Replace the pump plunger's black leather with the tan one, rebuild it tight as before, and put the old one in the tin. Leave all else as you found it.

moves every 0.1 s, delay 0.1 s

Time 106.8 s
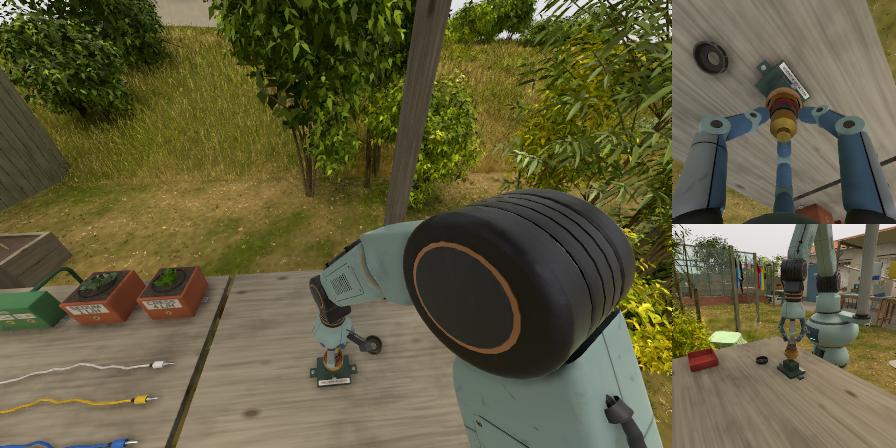C537 R501660321500600500420500440039t500472647i524513646m476514647e531532273

R500500500500448500500
R500500500500447500500
R500500500500448500500
R500500500500449501500
R500500500500458501500
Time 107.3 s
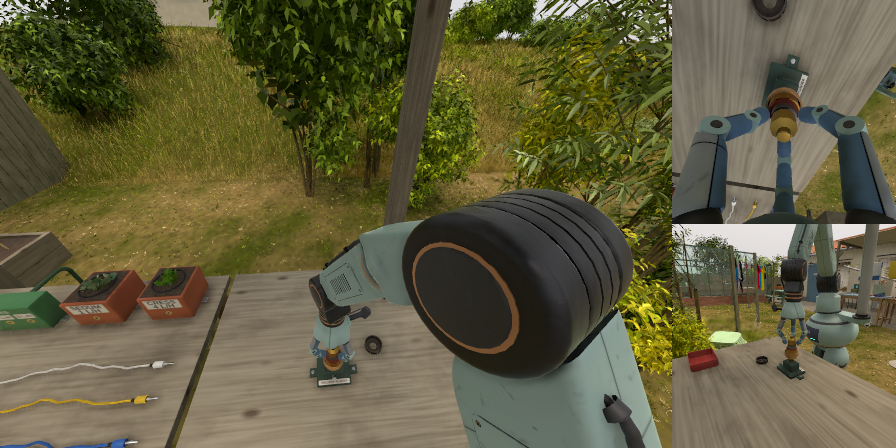C537 R501660321500600500504500400039t500472647i524513646m476514647e531532273

R500500500500470500500
R500500500501484500500
R500500500500494500500
R500500500500499500500
hold
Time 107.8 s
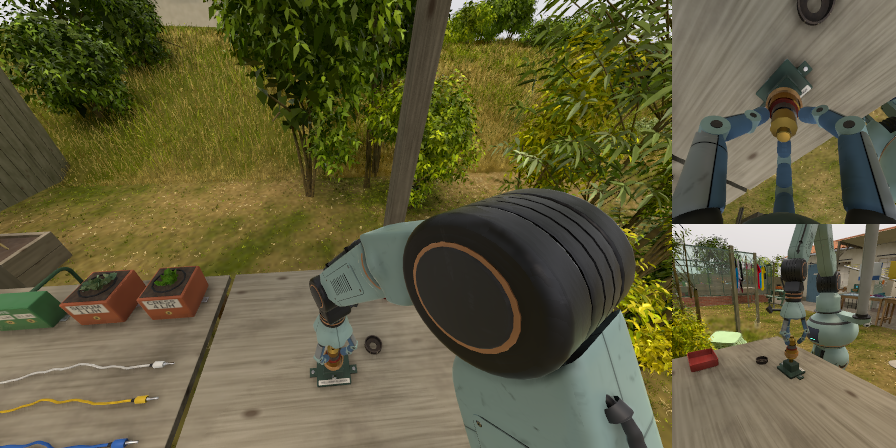C537 R501660321500600500532500405039t500472647i524514646m476514647e531532273

Rt500506500i496498500m504497500
hold
Rt500506500i496498500m504497500
Rt500501500i496498500m505497500
Ri496498500m505498500
Rt500504499i498499499m503499499
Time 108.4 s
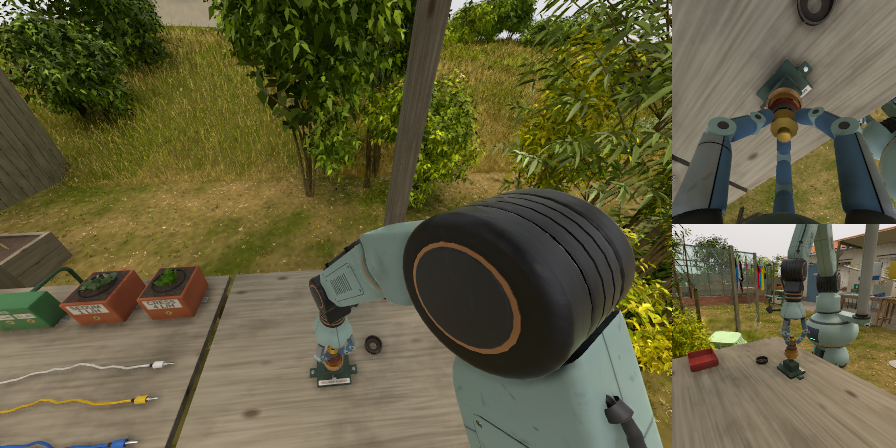C537 R501660321500600500532500405029t500477647i520511647m481511647e531532273

Rt500509496i492496496m508496495
Rt500511496i490494495m511494494
R500500500500501500500
R500500500500508500500
R500501500500517500500i490493495
R500501500500533500500m510493495
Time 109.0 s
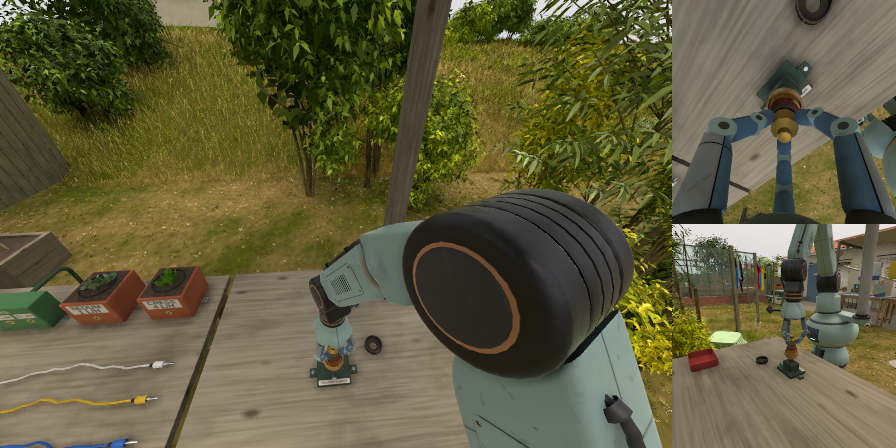C537 R501660322500600500524500403026t500479647i519511646m482511646e531532273

R500500500500547500500t500510496i489494495m510492495
R500500500500552500500i488494494m511491494
R500500499500554500500t500512495i486493493m512490493
R500500499500554500500i485493493m513490493
R500500500499554500500
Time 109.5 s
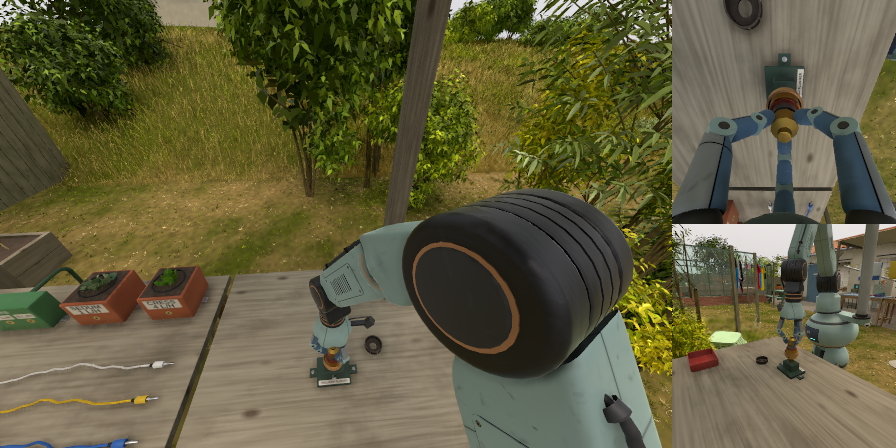C537 R501660321500600501448500415026t500479647i519510646m482511646e531532273

R500500500499555500500
R500500500500555500500
R500500499500555500500
R500500499500554500500
R500500500500554500500
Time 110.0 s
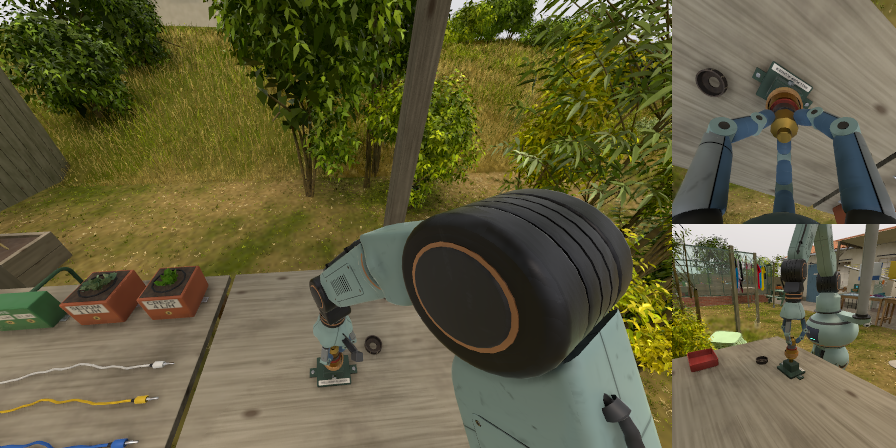C537 R501660321500600500400500509026t500479647i519510646m482510646e531532273

R499500500500555500500
R499500500500555500500
R500500500500554500500
R500500500500554500500
R499500500500554500500
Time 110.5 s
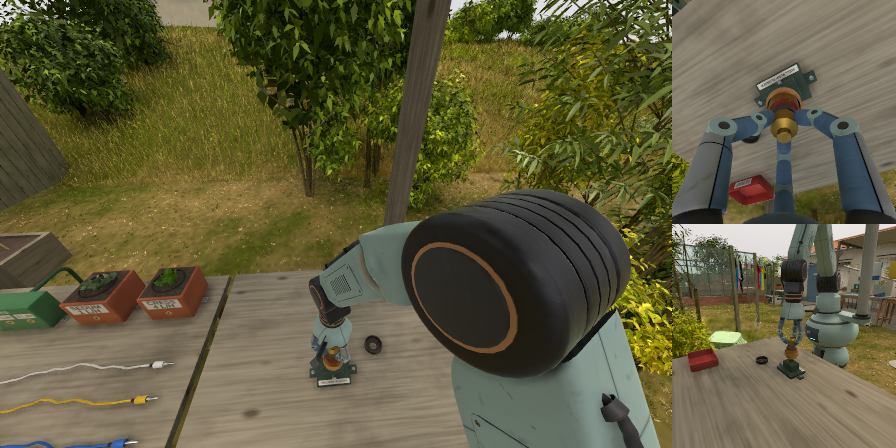C537 R501660321500600500447500585026t500479647i519510646m482510646e531532273

R499500500500554500500
R500500500500554500500
R500500500500554500500
R500499500500555500500
R500499500501554500500
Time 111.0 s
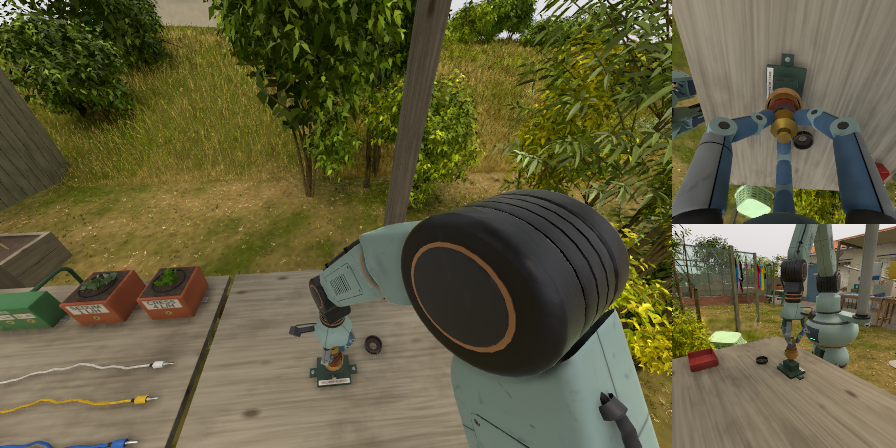C537 R501660321500600500553500585026t500479647i519511646m482510646e531532273

R500500500501554500500
R500499500500554500500m513490493
R500499500500553500500
R500500500500543500500
R500499500500531500500
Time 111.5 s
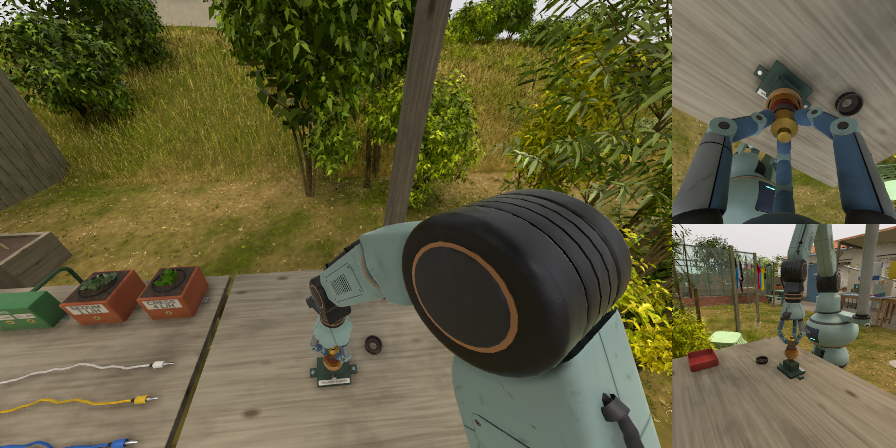C537 R501660321500600500600500503026t500479647i519511646m482510646e531532273

R500499500500517500500
hold
hold
R500499500500497500500t500510496i489494495m510492495
R500500500500492500500t500503499i496498499m503497499
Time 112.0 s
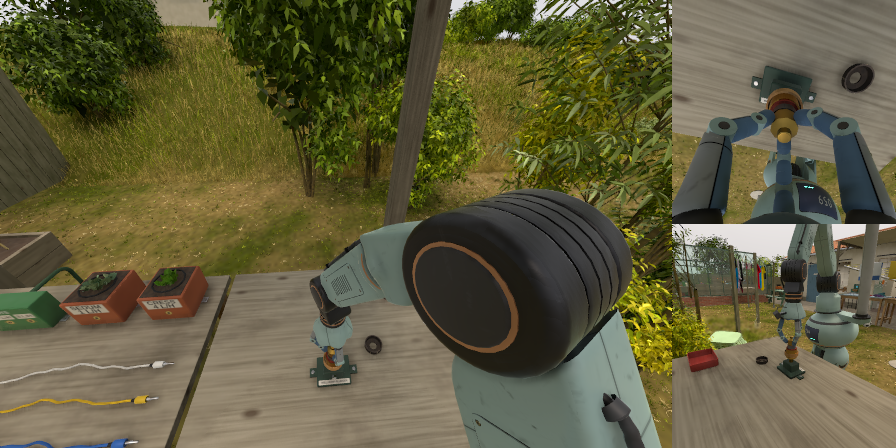C537 R501660321500600500598500483026t500479647i519511646m482510646e531532273

R500500500500483500500t500499500i501500500m499501500
R500500500500473500500t500497500i503501500m498502500
R500500500500462500500t500495500i505502500m497503500
R500500500500452500500t500494500i505502500m496503500
R500500500500448500500t500496500i503501500
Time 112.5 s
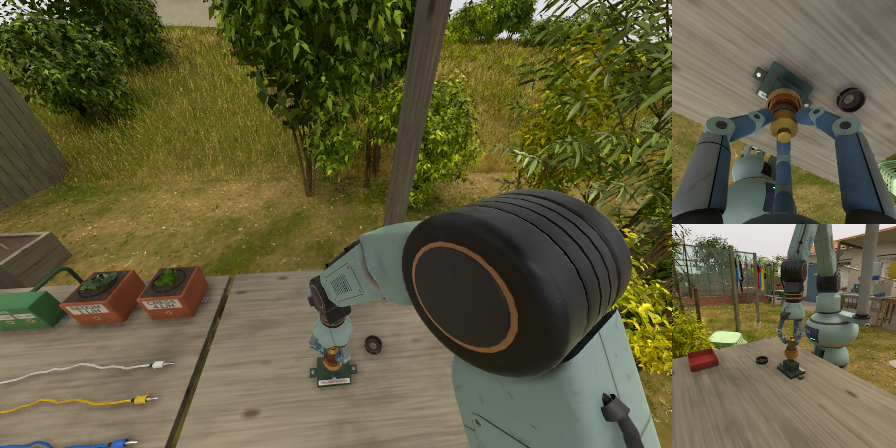C537 R501660321500600500595500532034t500475647i522513646m478512647e531532273

R500500500500448500500m498501500
R500500500500447500500
R500500500500447500500
R500500500500448500500
R500500500500447500500
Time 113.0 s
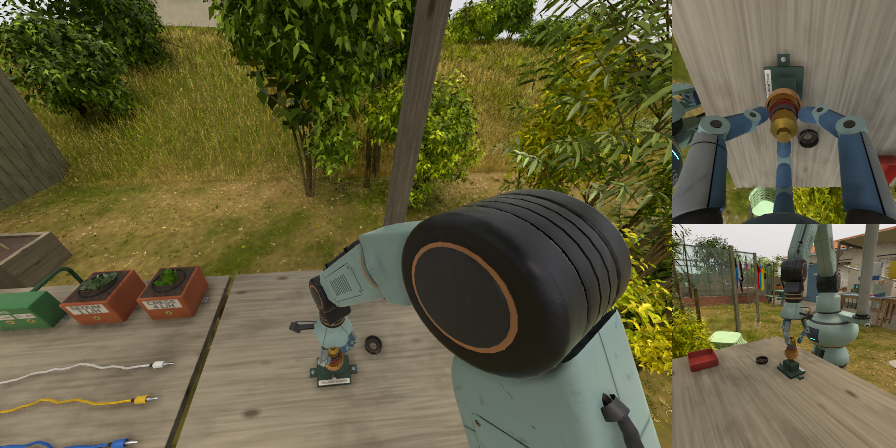C537 R501660321500600500536500593039t500472647i524513646m476514647e531532273

R500500500500447500500
R500500500500448500500
R500500500500448500500
R500500500500447500500
R500500500500447500500
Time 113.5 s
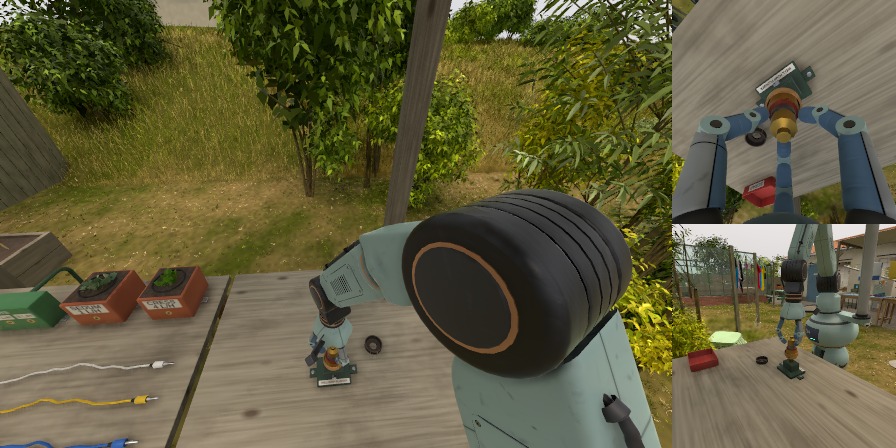C537 R501660321500600500442500581039t500472647i524513646m476514647e531532273

R500500500500448500500
R500500500500448500500
R500500500500447500500
R500500500500448500500
R500500500500447500500
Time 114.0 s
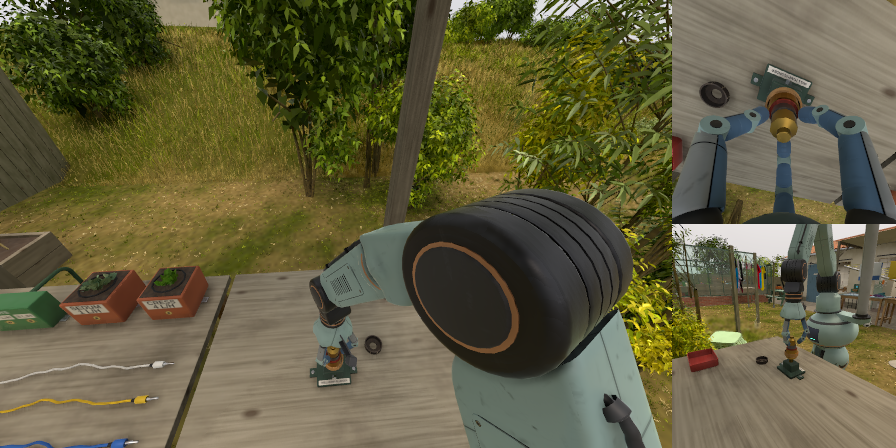C537 R501660321500600500401500486039t500472647i524513646m476514647e531532273

R500500500500448500500
R500500500500448500500
R500500500500447500500
R500500500500447500500
R500500500500447500500
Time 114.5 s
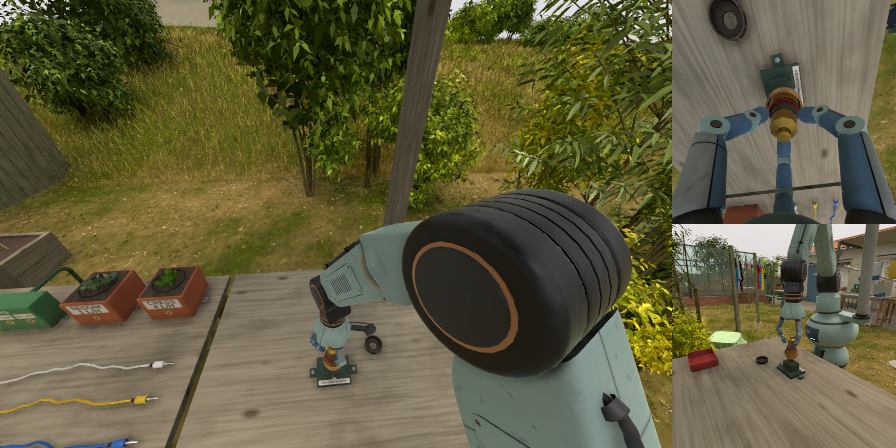C537 R501660321500600500457500410039t500472647i524513646m476514647e531532273

R500500500500450500500
R500500500500458500500
R500500500500469500500
R500500500500484500500
hold
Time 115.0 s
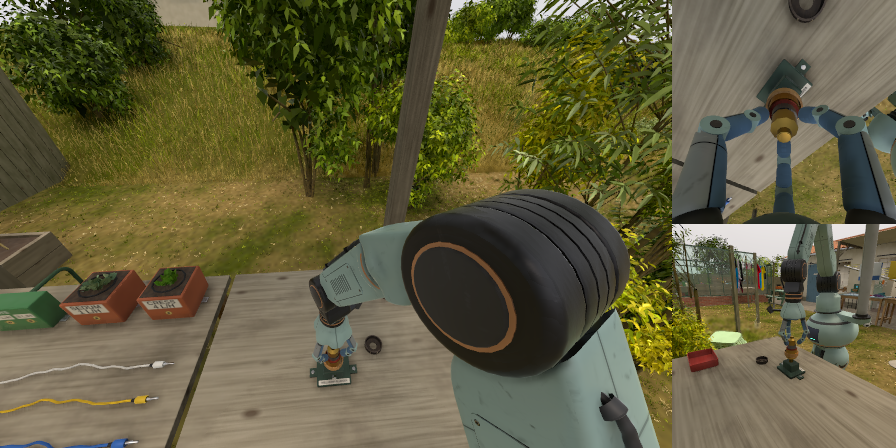C537 R501660321500600500528500404039t500472647i524513646m476514647e531532273

hold
hold
hold
R500501500
hold
hold
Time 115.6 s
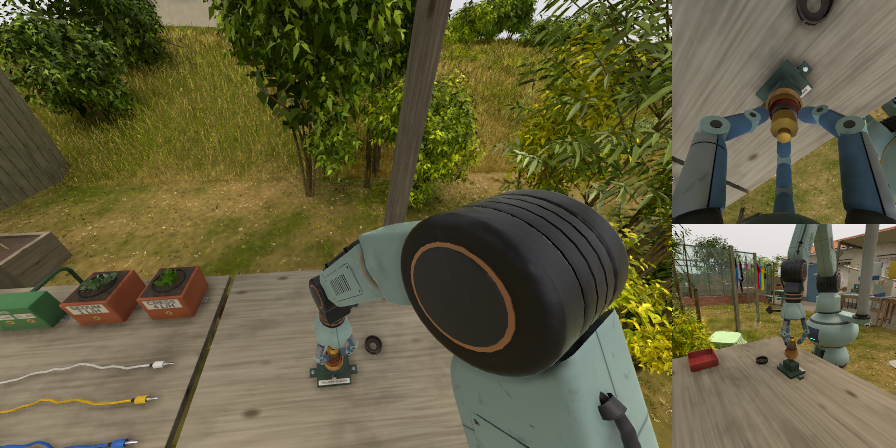C537 R501661321500600500532500405039t500472647i524513646m476514647e531532273

hold
Rt500506500i496498501m505497500
hold
Rt500506500i496498500
Rt500506500i494497500m505497500
Rt500501500m505497500
Rt500502499i498499499m502499499
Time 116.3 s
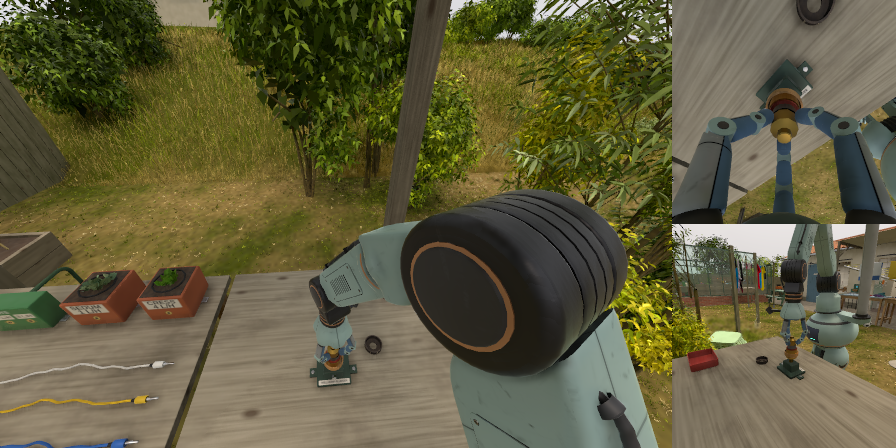C537 R501661321500600500531500405029t500478647i520511647m480511647e531532273

Rt500507497i493496496m507496496
Rt500512495i487493493m513493493
Rt500514494i484491492m516491492
Ri485491492m515491492
R500500500500504500500
R500501500500511500500
R500501500500524500500
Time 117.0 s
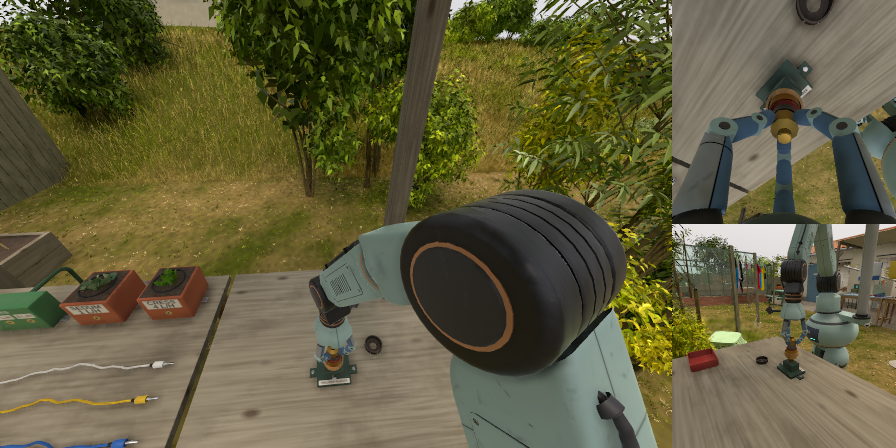C537 R501661322500600500527500404025t500480647i519510646m482511646e531533273

R500500500500540500500
R500500500500551500500
R500501500500554500500
R500500500500554500500
R500500500500554500500
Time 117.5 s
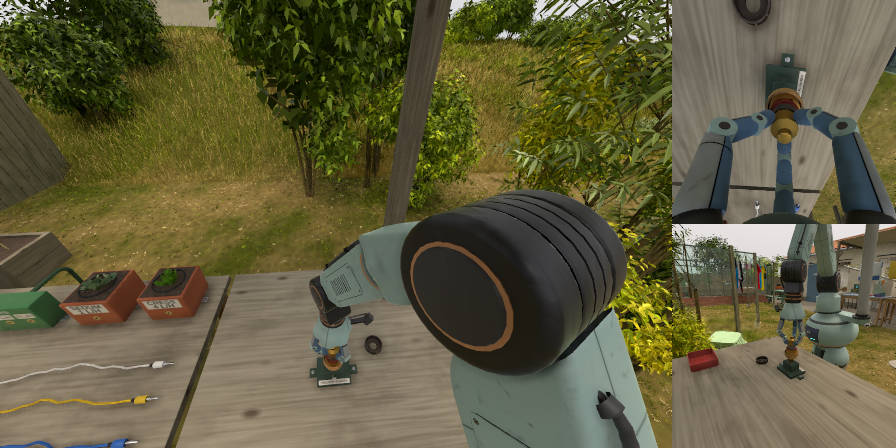C537 R501661322500600500458500409025t500480647i519510646m482511646e531533273

R500500500500553500500
R500500500500554500500
R500500500500554500500
R500500500500554500500
R499500500500554500500
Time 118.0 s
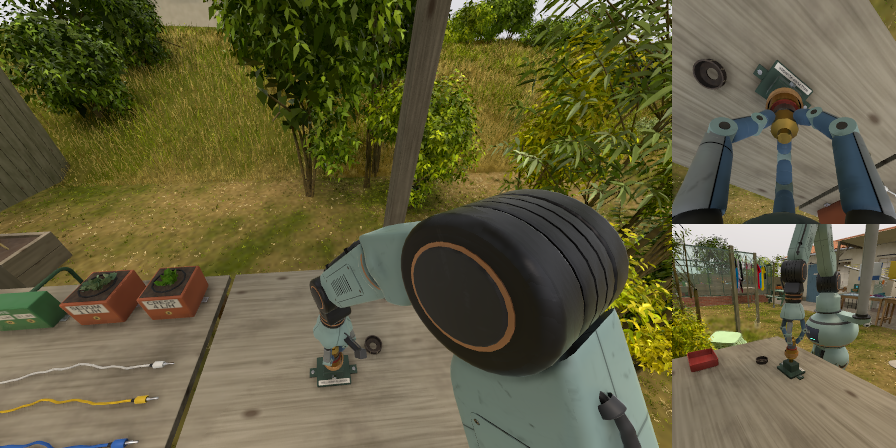C537 R501661322500600500401500488025t500480647i519510646m482511646e531532273

R499500500500553500500
R500500500500553500500i485493493m513490493
R500500500500553500500
R500500500500554500500
R500500500500554500500
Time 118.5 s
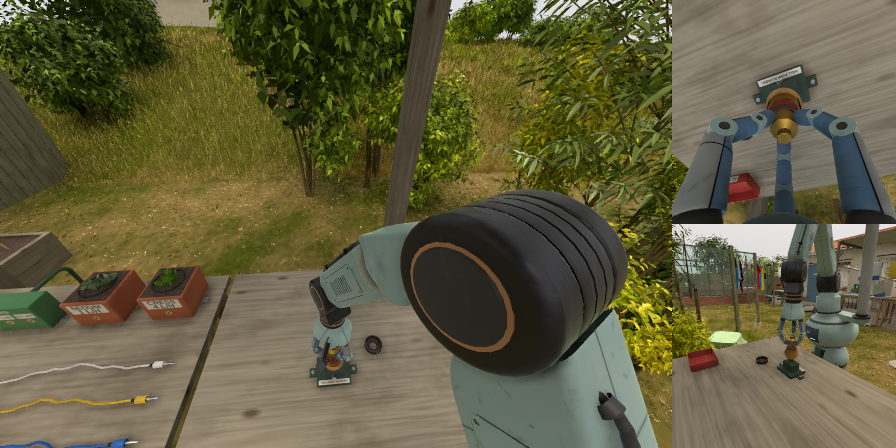C537 R502661321500600500444500583025t500480647i518510646m482510646e531532273

R500500501500554500500
R500500501500553500500
R500500500500554500500
R500500500500554500500
R500500501500553500500
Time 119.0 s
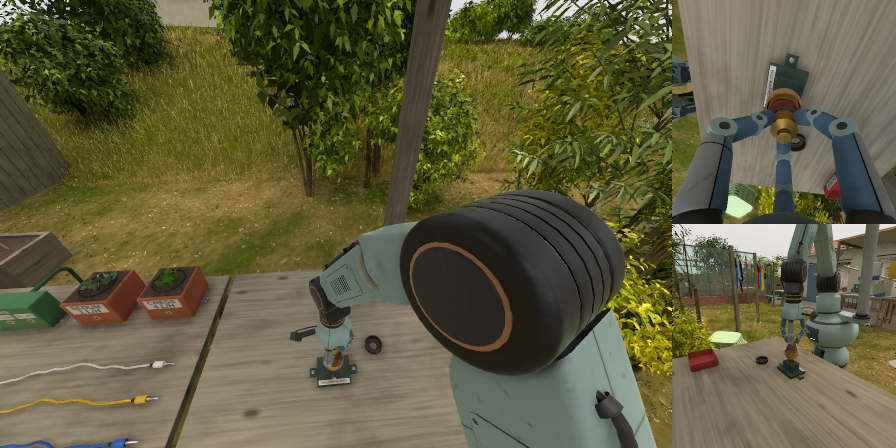C537 R501661321500600500541500591025t500480647i518511646m482510646e531533273

R500500501500554500500
R500500500501551500500
R500500500501546500500
R500500500500539500500
R500500501500533500500
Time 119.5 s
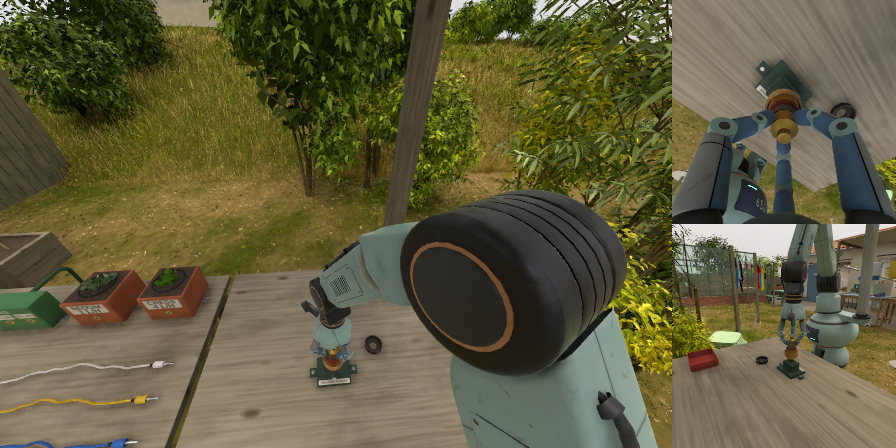C537 R501661321500600501596500530025t500480647i518511646m482510646e531533273

R500500500500529500500
R500499500500525500500
R500500500500522500500
R500500500500519500500
R500499501500516500500
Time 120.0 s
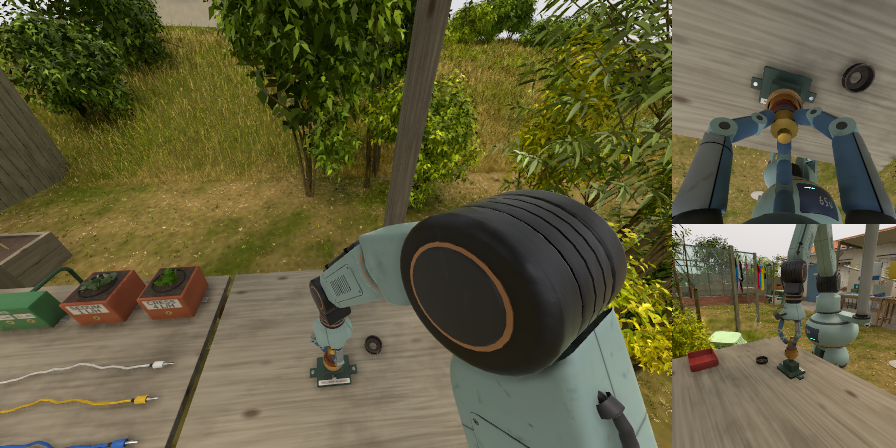C537 R501661321500600500597500478025t500480647i519510646m482511646e531533273

R500500501500513500500
R500500501500509500500
R501500501500505500500i483495492m511486492
hold
Ri482497492
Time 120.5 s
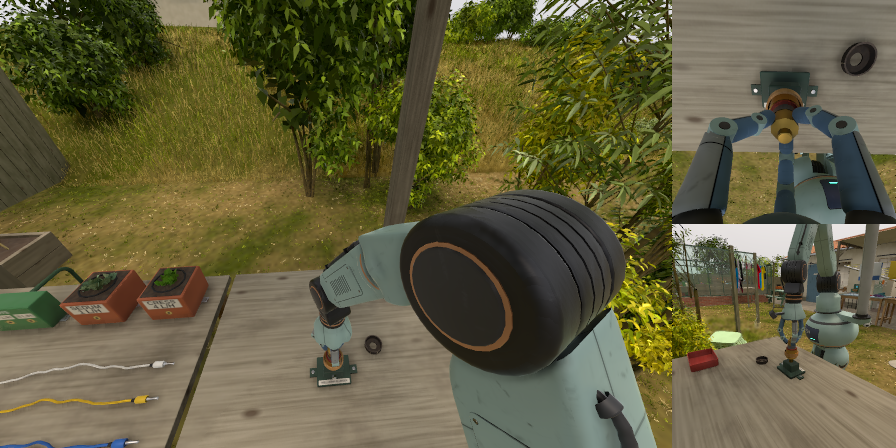C537 R501661322500600500591500458026t500480647i520508646m484513646e531533273

Rm510485492
R500499501t500506498i491498497m506493497
R500498501t500501500i500499500m501500500
Rt500498500i502501500m498501500
R501498500t500496500i504502500m497502500
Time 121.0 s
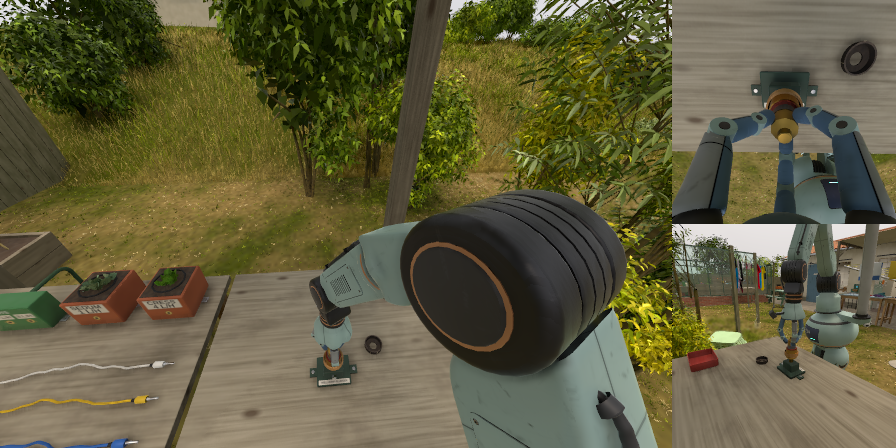C537 R501661322500600500591500458028t500478647i521508647m482514647e531532273

R501493500t500489499i508506499m491503499
R500484500t500477499i517512500m480509499
R501475501t500476499i519514500m478510500
R504470502t500484500
R513475507500502500500
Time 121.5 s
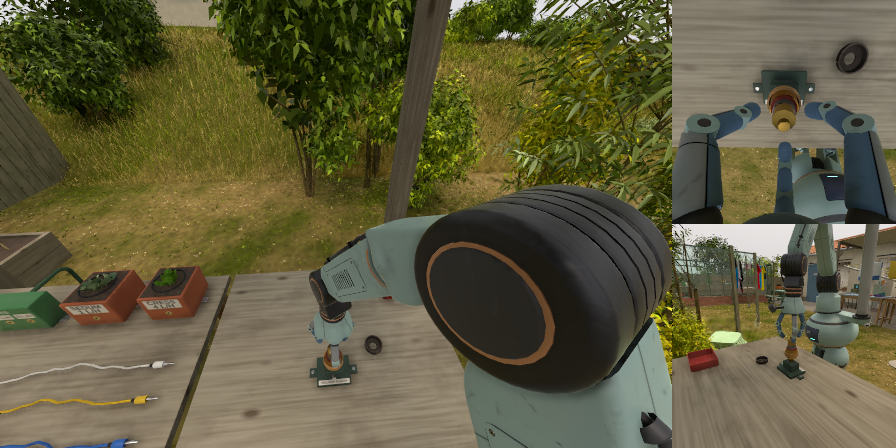C537 R502654322500600500591500458066t500457647i535519647m466521646e533529269

R526488515500506500500
R536500522499508500500
R541506525499509500500m499500500
R542512525500510499500
R541518524501511499500
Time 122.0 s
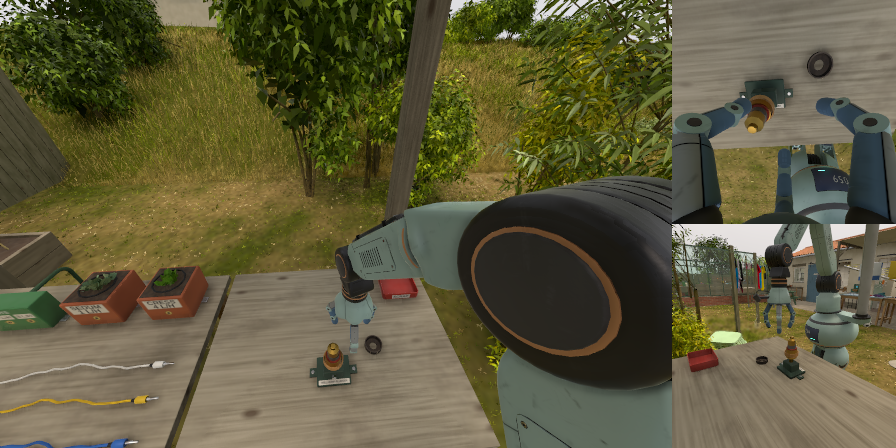C537 R516649330499600499586500448082t500451647i543524646m458525647e540528270

R535526521501509499500
R527536516500505500500
R518544510500502500500
R509548505
R503543502
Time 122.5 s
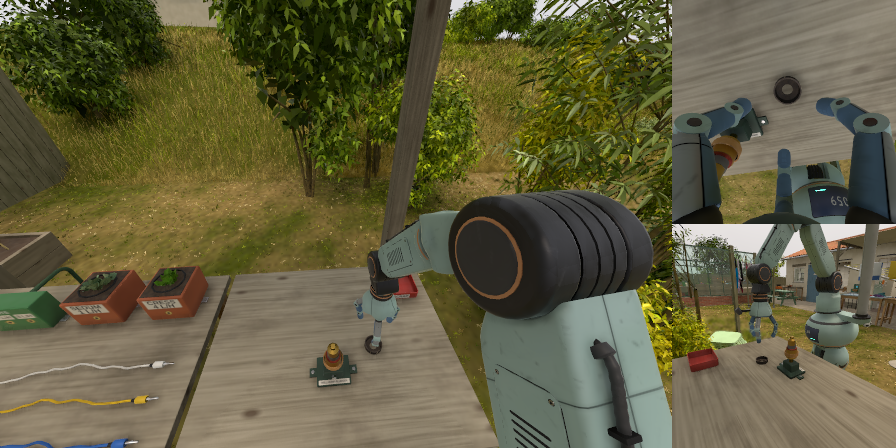C537 R534668340499600499578500437082t500451647i543524646m457525647e545541287

R501532500
R500519500
hold
hold
hold
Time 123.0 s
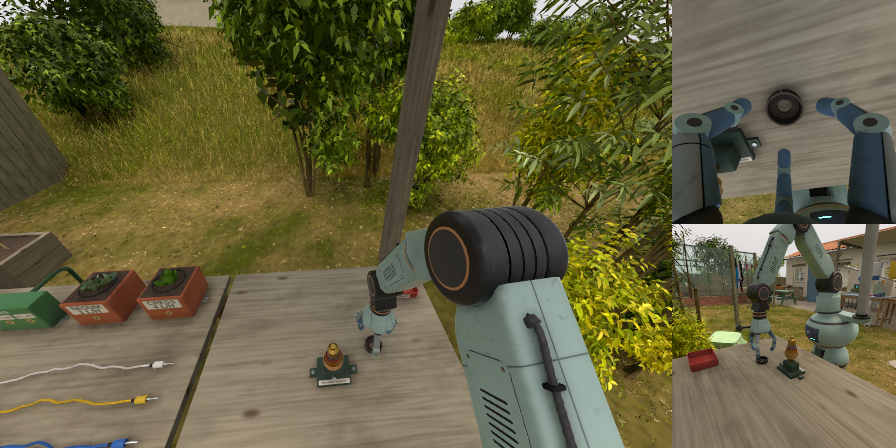C537 R534680340500600500578500437082t500451647i543524646m457525647e544546292

hold
R500507499t500505500i495498500m504497500
R501515499
R501519499t500505500m504497500
R501520499t500505500i496497500m504498500
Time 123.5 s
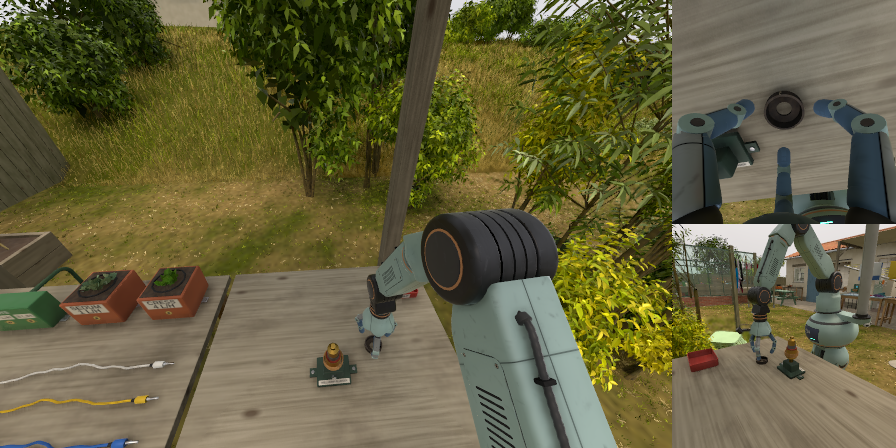C537 R534685340500600500578500438074t500455647i539523647m461522647e543549294

R500518499t500505500i496497500m504498500
R500514500t500505500i496497500m504498500
R500508500t500505500i496498500m504498500
Rt500506500i496498500m504498500
Rt500506500i496498500m504498500
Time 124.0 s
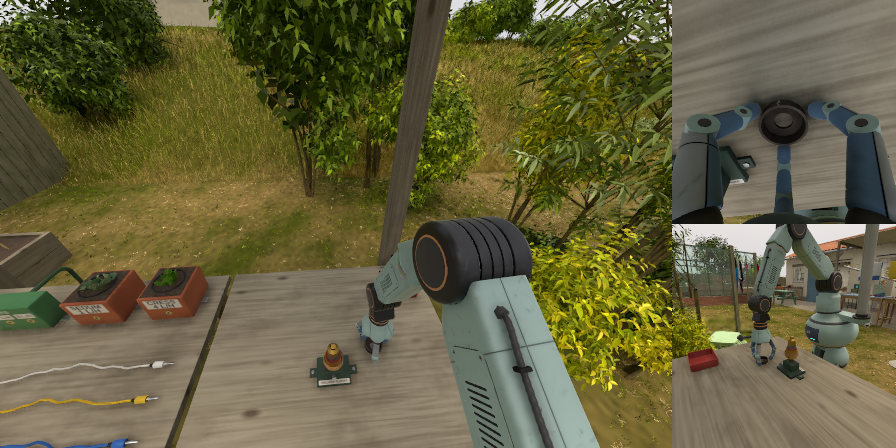C537 R535691340500600500578500438060t500463647i533519647m466520647e543554297

Rt500506500i496498500m504497500
Rt500506500i496498500m504497500
Rt500501500i500499500m504497500
Rt500503499i496497499m504498499
Rt500507497i492495497m508496497
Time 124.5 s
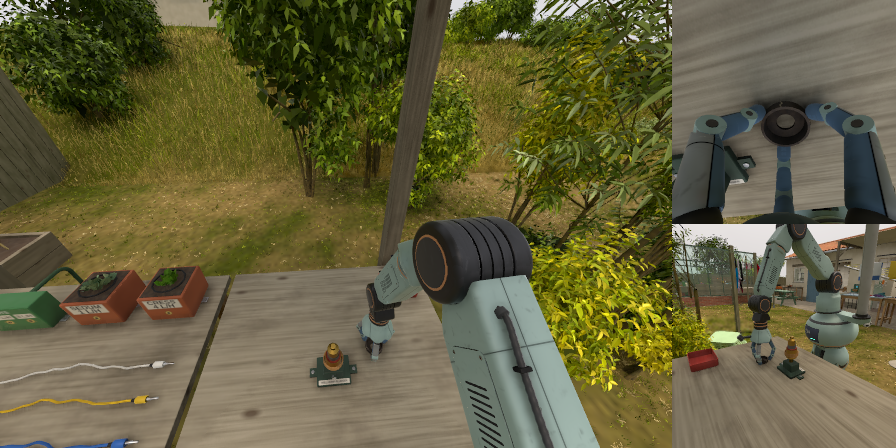C537 R535691340500600500578500437053t500467647i531518647m469518647e543553297

Rt500511496i487493496m511494496
Rt500510497
hold
R500499500
R500491500
R500481501
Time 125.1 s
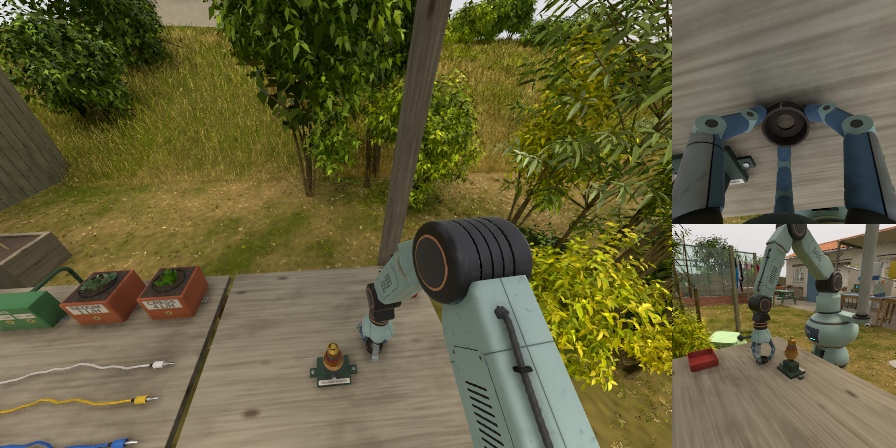C537 R535691340500600500578500437050t500469646i530518646m470518646e543553297

R502468503
R504460507500499500500
R510464517500490500500
R516475528501480500500
R521487537501475500500
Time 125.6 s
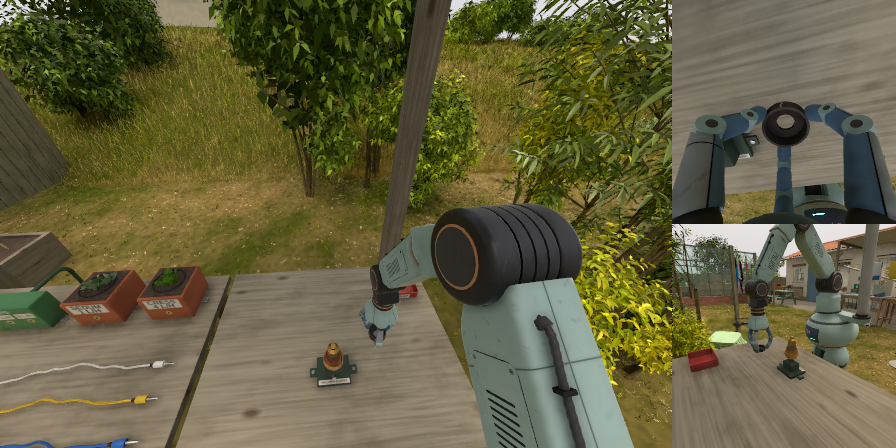C537 R538674345500600501584501446050t500469646i529518646m470518646e547544291

R525496542501473499500
R526500544501472499500
R525501544501472499500
R525500543501473499500
R525500543502473499500
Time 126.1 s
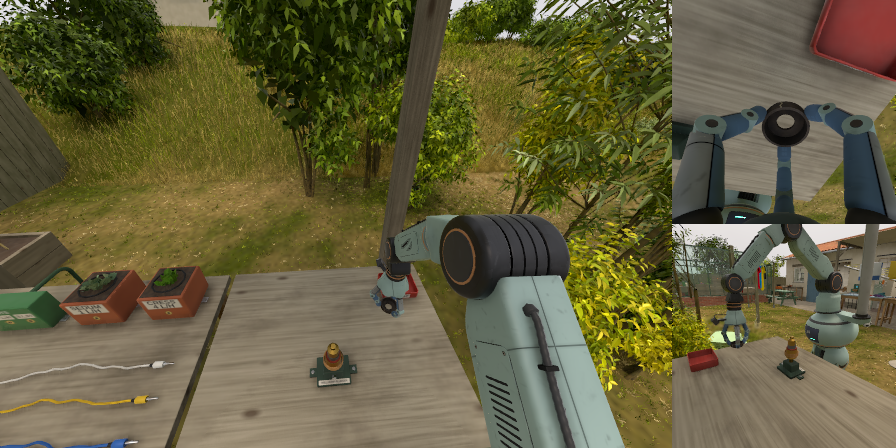C537 R551671368500600502600500494050t500469646i529518646m470518646e553556300

R526500544502472500500
R526501543502472499500
R523501541502474499500
R520501537501477499500
R515502527501484499500
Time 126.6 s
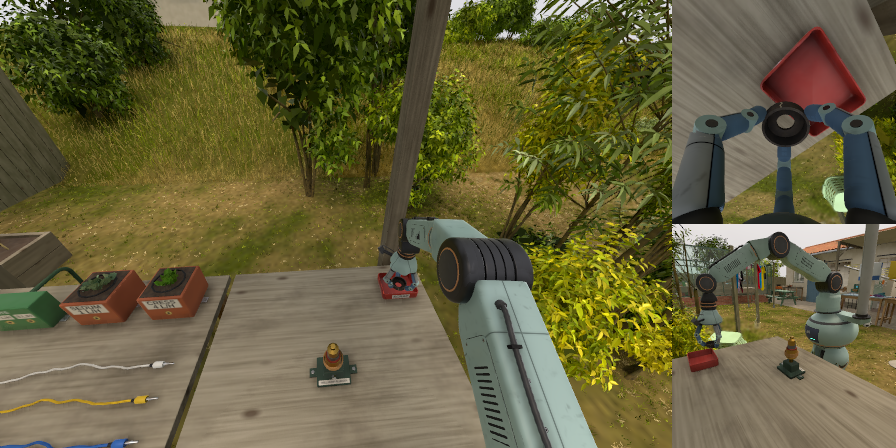C537 R565671391500600503590499543050t500469646i529518646m470518646e560577310

R509504516502491499500
R504502507501495500500
hold
R500500501501500500500
hold
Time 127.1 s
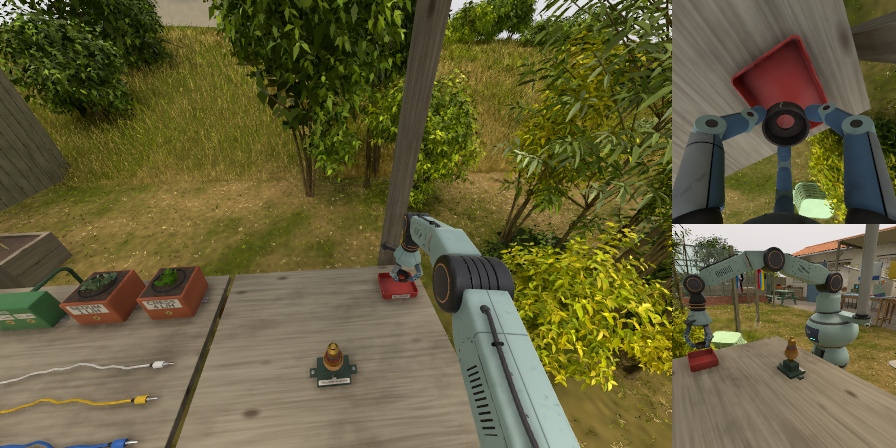C537 R569673396500600504584498554050t500469646i529518646m470518646e561584312

hold
R497511498500499500500
R495521497500498500500
R496528498
R498528500
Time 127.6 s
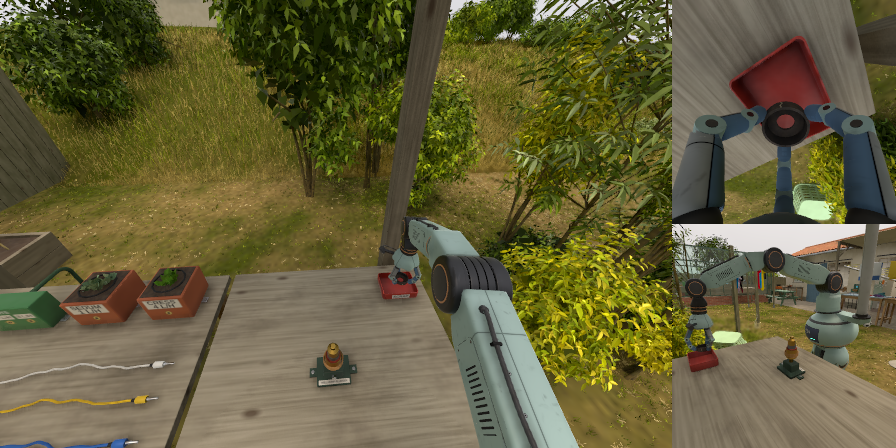C537 R567678396500600505583497556050t500469646i529518646m470518646e561586312

R499525500
R499518500
R500514500
R500511500
R500506500
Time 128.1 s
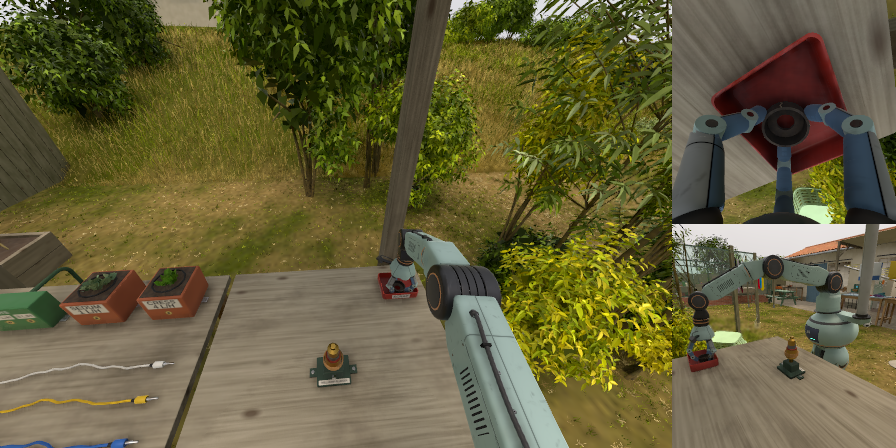C537 R567689396500600505583497556050t500469646i529518646m470518646e560592314

hold
hold
R500501500t500504499i494497499m505497499
R500500500t500499500i499500500m500500501
Rt500498500i502501500m498501500
R500498500t500496500i503502500m497502500
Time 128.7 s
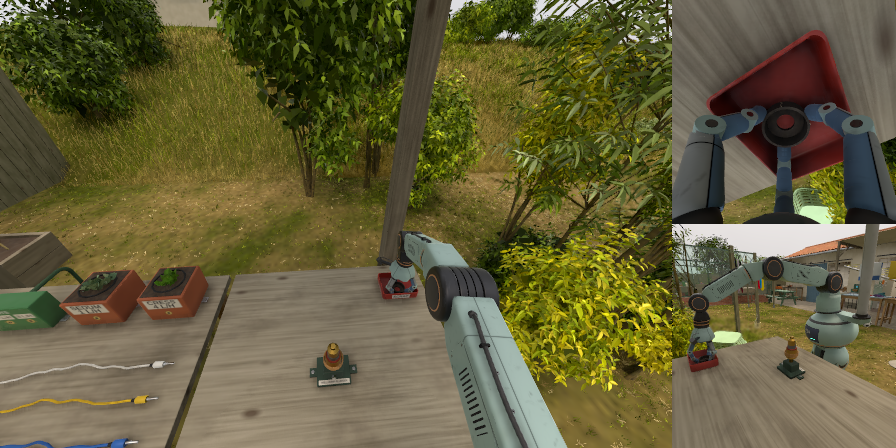C537 R567690396500600505583497556052t500468646i530518647m469518647e560593314

R500490500t500488500i509505500m491505500
R500479500t500476500i519511500m481511500
R500465500t500471500i524513500m476513500
R500455501501500500500i518510500m483510500
R500451500505500500500i509505499
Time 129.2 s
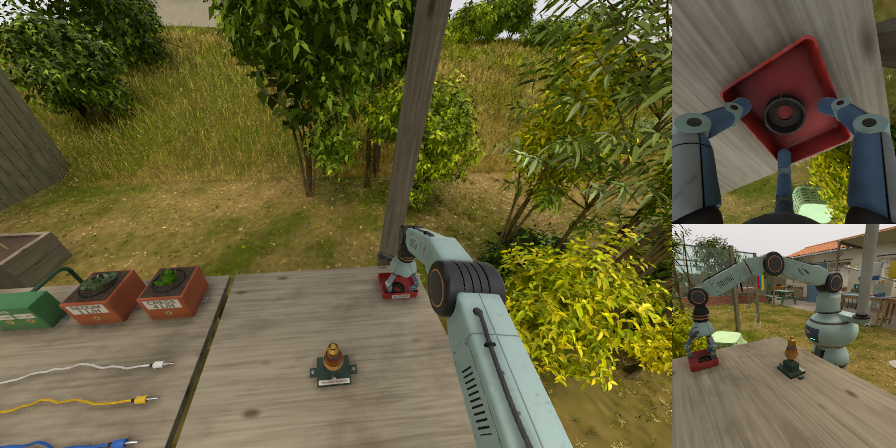C537 R567679396500600505583497556103t500440647i551530647m449530647e560583311

R501454497509500499500
R501456490513500499500
R499457482516500499500
R499455475519500499500m499500500
R498454471520500499500
